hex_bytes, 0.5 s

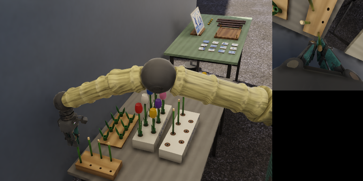R -342 873 964, 0 100 0, -29 0 -96, 8. Base. Camera 1043, -3 53 85, 100 5 0

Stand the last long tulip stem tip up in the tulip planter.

81A7F753B800800800FFF800800800
